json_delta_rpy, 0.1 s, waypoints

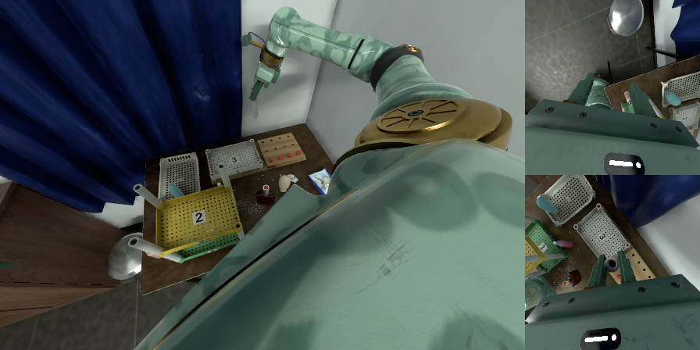R 501 -459 340, 35 24 -91, 57 -82 1, 21. L 512 328 278, 8 -4 -100, 48 -87 7, 63. Base. Head -47 57. Camera 86 -52 703, 37 -40 -84, -74 -68 0

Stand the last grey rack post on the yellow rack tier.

{"right": {"position": {"x": -2.0, "y": 120.4, "z": 30.0}, "rotation": {"roll": 0.3, "pitch": 0.1, "yaw": 31.6}, "grip": 0.00}, "left": {"position": {"x": -1.0, "y": 0.0, "z": 0.4}, "rotation": {"roll": -0.3, "pitch": -0.2, "yaw": -0.2}}, "base": {"forward": -0.2, "left": -0.2, "turn_left": 0.0}, "head": {"pan": 0.5, "tilt": 0.0}}
